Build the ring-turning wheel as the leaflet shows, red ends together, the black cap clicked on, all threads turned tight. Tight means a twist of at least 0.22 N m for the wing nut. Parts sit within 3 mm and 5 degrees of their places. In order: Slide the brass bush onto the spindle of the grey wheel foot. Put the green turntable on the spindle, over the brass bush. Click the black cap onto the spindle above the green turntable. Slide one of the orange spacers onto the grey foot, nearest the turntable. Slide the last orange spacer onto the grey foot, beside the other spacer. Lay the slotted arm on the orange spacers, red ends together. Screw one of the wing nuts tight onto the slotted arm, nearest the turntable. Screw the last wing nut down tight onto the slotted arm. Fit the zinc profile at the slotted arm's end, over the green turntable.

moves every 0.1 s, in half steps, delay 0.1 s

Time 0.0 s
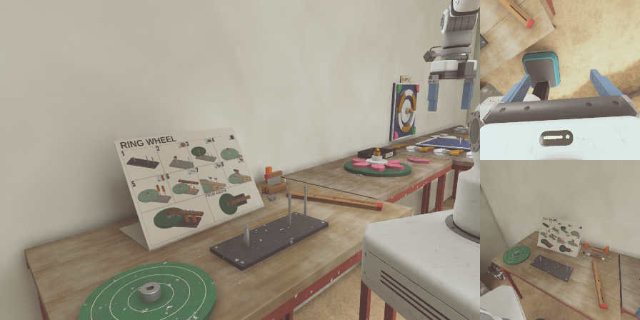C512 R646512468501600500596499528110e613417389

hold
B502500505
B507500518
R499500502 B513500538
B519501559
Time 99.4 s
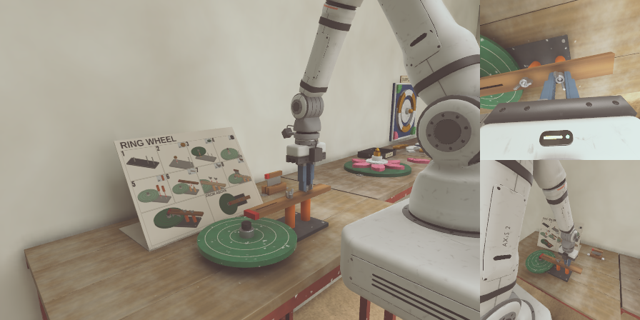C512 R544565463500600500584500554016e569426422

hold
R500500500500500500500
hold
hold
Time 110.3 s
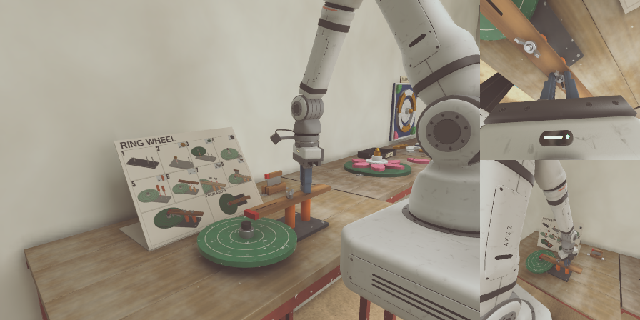C512 R544566463500600501497499600016e568427422

R502498499500542500500
R502498499500542500500
R502498499500542500500
R502498499497542500500
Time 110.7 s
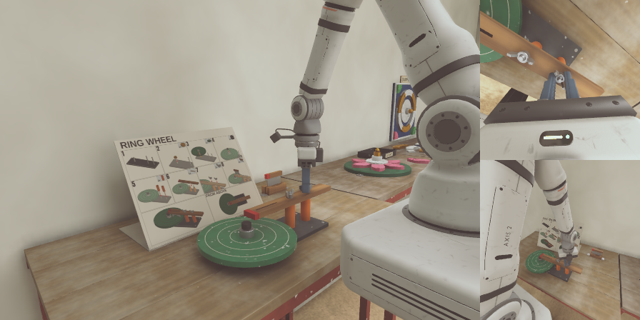C512 R544566463500600501526499597016e568427422

R502498499498542501500
R502498499500542500500
R502498499500540500500
R502498499499540498500
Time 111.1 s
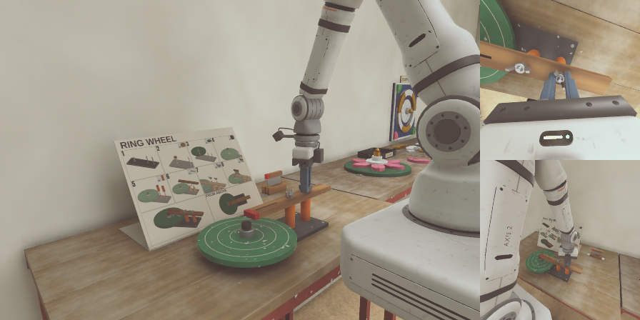C512 R544566463500600500553500585016e568427423

R502498499499542498500
R502498499500542500500
R502498499500542500500
R500498500500536500500
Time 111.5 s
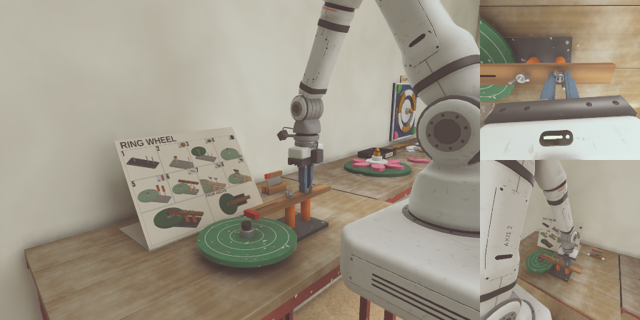C512 R544566463500600501575500567016e568427423

R500498500500526500500
R500498500500520500500
R500500500500494500500
hold
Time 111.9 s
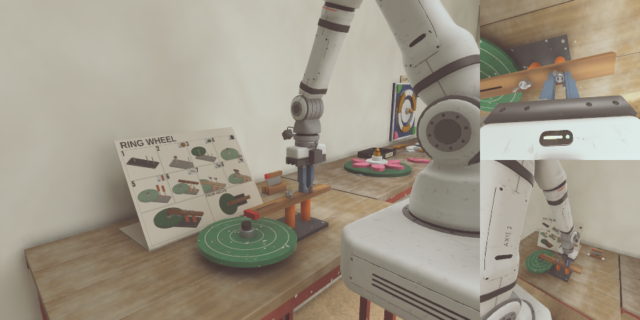C512 R544566463500600500584500554016e568427423

hold
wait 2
R500500500500500500518
hold
hold
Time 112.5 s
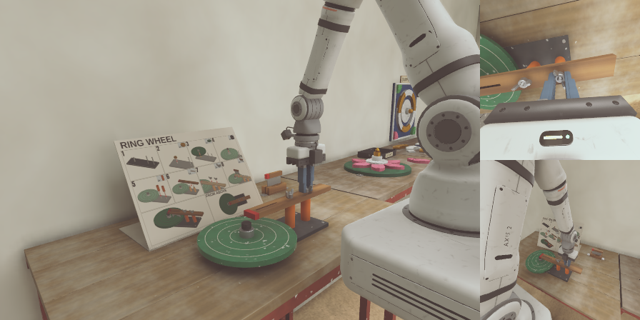C512 R544566462500600500581500559019e568427423

hold
hold
hold
R500492500
R500476500
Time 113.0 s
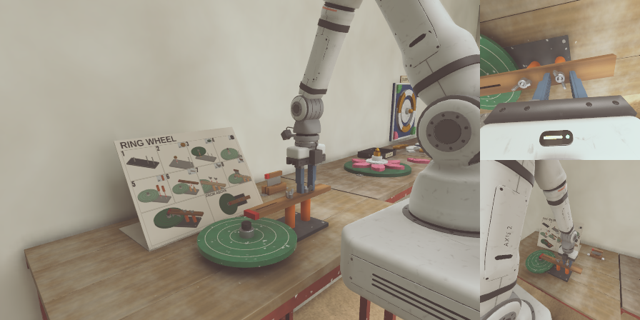C512 R544566462500600500581500559034e568427422

R499460508500504500500
R495450528500512500500
R490456559500526500500
R484476592500544500500
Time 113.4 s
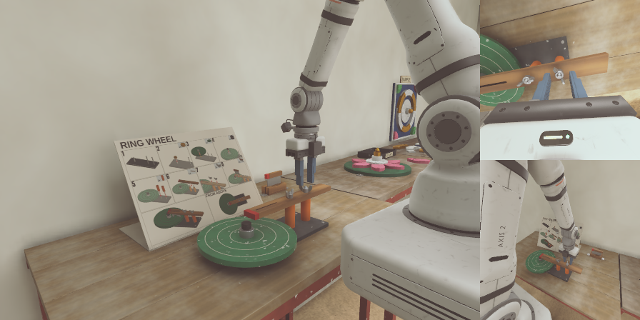C512 R543558466500600500584500554034e571424419

R481494614500556500500
R479502623500562500500
R481506622500562500500
R481508619500562500500
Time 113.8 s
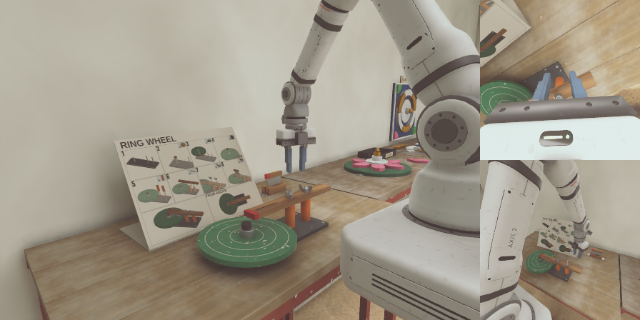C512 R540556489500600500598500518034e568432432

R480514620500562500500
R480516620501562502500
R479520618501562502500
R480520617500562500500
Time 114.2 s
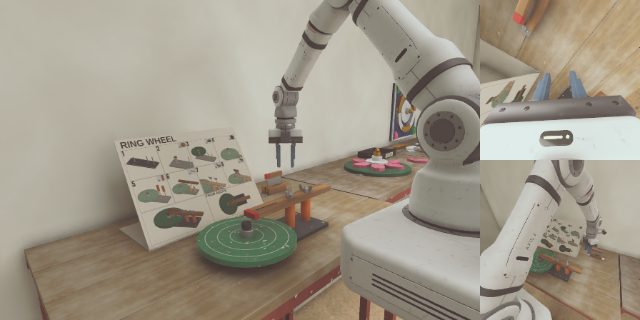C512 R536559510500600500598500480034e565441444

R482522609502562499500
R484520595502562499500
R488514573503554500500
R491510553501542502500
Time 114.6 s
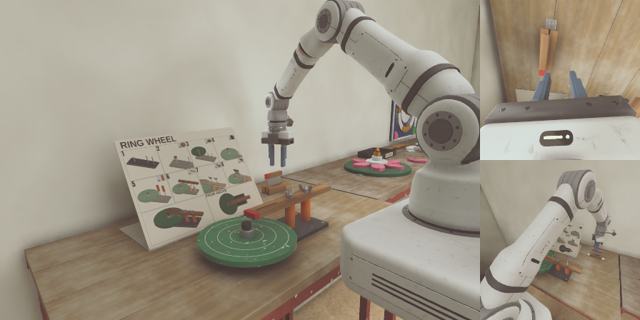C512 R532563534501600499577499436034e562460460

R495506531501528502500
R498502514
hold
hold
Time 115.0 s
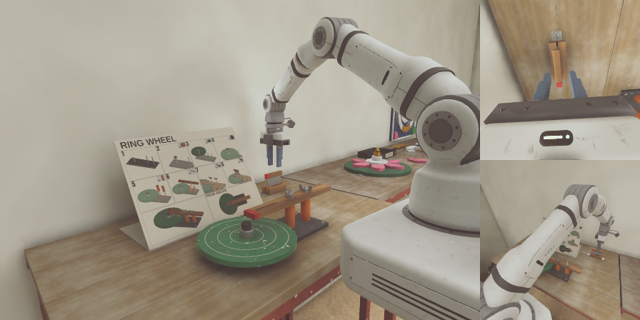C512 R531565539500600500565500424034e562464462

hold
R498510501
R497522502
R495530503
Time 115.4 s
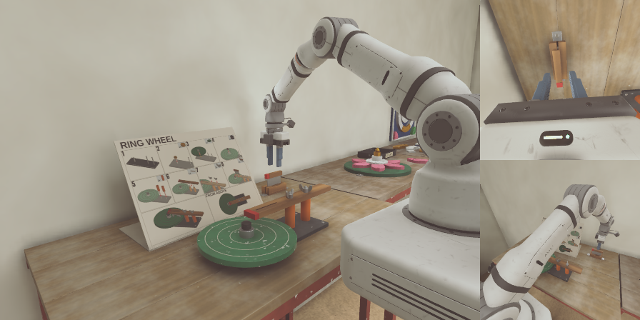C512 R531565539500600500565500424034e562464462

R497530502
R498526501
R500522500
R500520500
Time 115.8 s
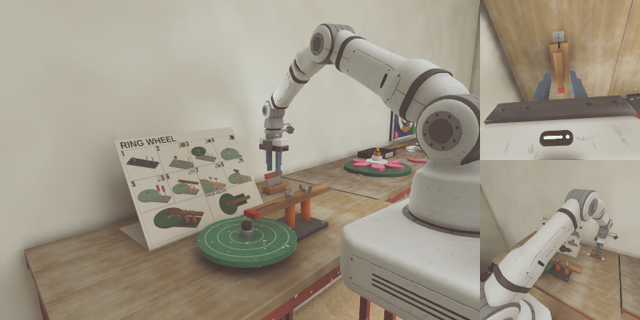C512 R531571540500600500565500424034e561468464

R500520500
hold
hold
hold
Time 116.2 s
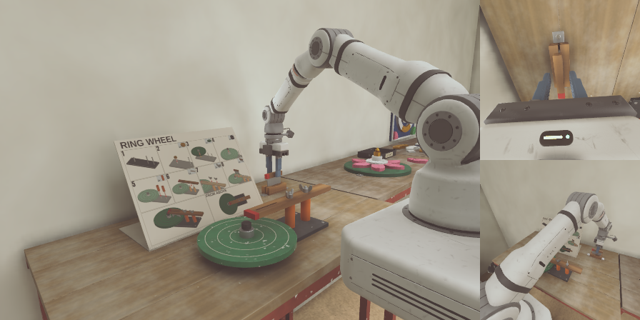C512 R531575540500600500565500424034e560470465

hold
hold
R500500500500500500466
hold
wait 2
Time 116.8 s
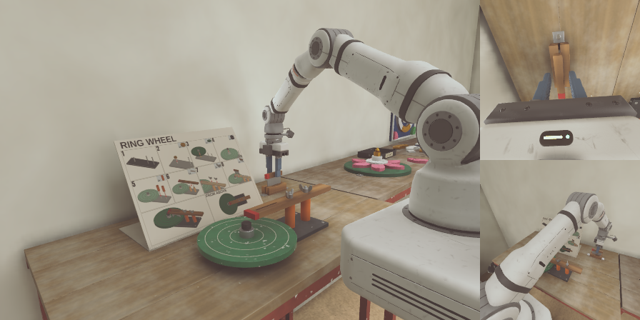C512 R531575540500600500565500424024e560470465

hold
hold
hold
hold
R500490500
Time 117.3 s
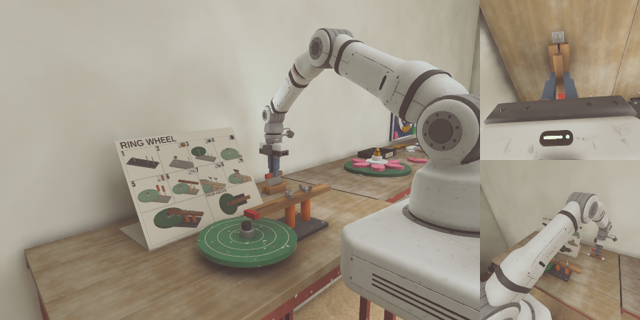C512 R531575540500600500565500424013e560470465

R498474501
R498450494
R497426485
R494420457
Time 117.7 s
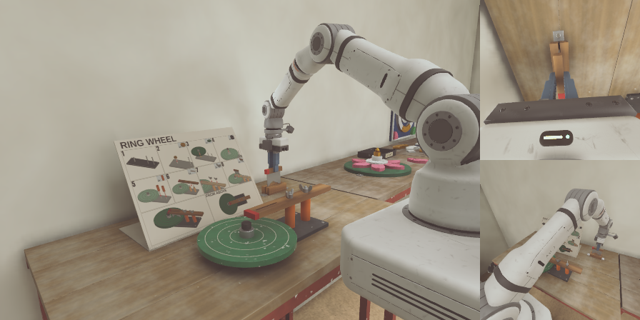C512 R530566539500600500565500424013e561464462

R488432420
R482448392499500498500
R481454381
R483456382
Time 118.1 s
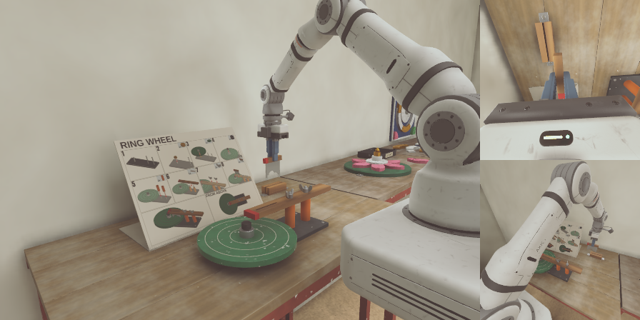C512 R527554520500600501565500424013e561447448

R483458382
R480460379
R482464378
R482470378
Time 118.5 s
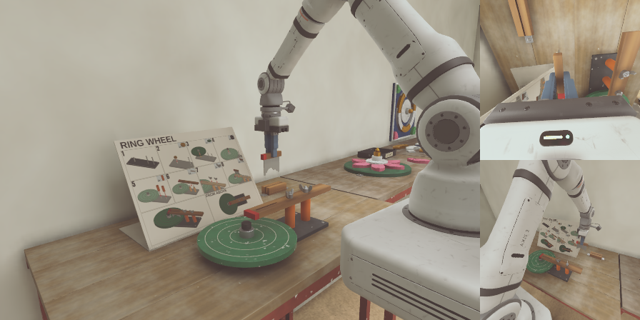C512 R524547499500600501565500424013e562436435

R481476376
R481482376
R481488376
R481492376
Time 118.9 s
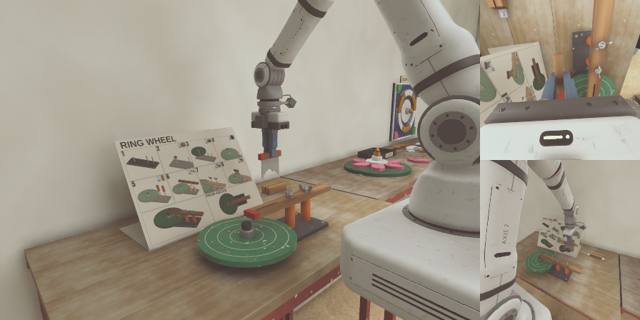C512 R519542471500600501565500424013e565425415

R480496375
R481500376
R481502381
R485512403
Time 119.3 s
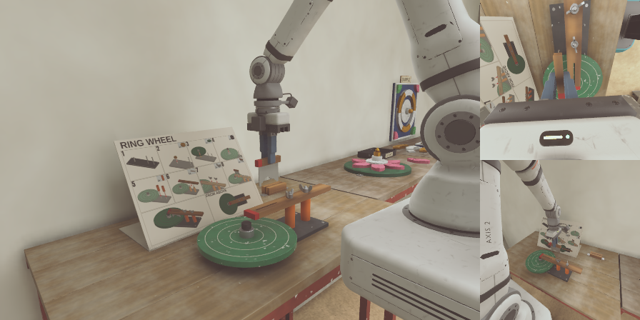C512 R515542446500600501565501424013e568420402

R489526432
R493536463
R497536485
R500524497
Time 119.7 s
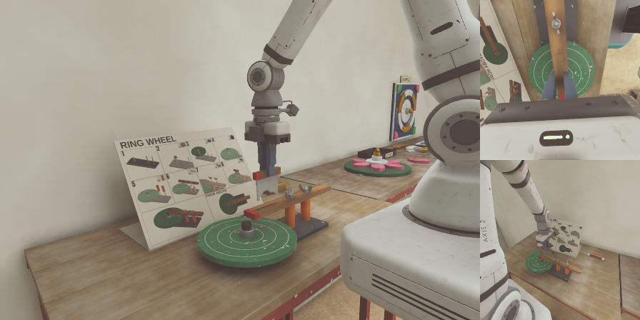C512 R514548437500600500565500424013e566420400

R500510500
hold
hold
R497504500
